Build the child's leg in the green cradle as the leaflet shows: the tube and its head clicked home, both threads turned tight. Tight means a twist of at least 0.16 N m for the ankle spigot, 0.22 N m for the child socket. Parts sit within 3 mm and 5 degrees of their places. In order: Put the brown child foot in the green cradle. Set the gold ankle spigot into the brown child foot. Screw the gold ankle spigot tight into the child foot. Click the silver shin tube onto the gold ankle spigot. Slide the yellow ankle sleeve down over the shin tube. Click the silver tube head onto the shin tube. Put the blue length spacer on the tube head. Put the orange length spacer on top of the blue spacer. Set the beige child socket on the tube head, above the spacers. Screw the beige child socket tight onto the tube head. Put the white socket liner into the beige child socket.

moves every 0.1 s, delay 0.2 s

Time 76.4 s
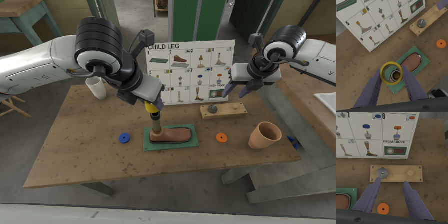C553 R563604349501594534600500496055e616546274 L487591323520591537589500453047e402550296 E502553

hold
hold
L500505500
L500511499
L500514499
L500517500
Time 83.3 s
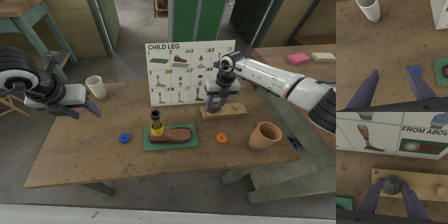C553 R554640358500600500600500505046e587558292 L427604324496595531599500512066e367546260 E502553

R500480500
R499479500501500500500
R495476499506499500500
R489471497512497501500
R478468491517494501500
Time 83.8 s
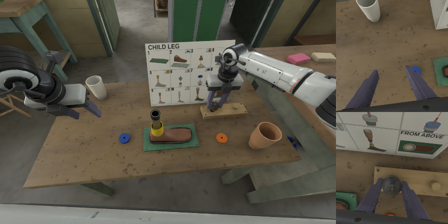C553 R554630358500600502600499505046e592553291 L427604324496595531599500512066e367546260 E502553

R467465484519491502500
R459465478515489502500
R455466474510488502500
R454467472504487500500
R455468471501486499500
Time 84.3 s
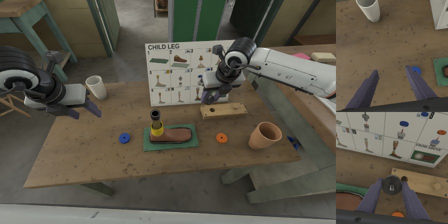C553 R535610348494594533598498522046e603548286 L426604324496595531599500512066e367546260 E502553

R455468470500485499500
R455467470499486500500
R454469469494487498500
R454473468488487495500
R456482468484489493500
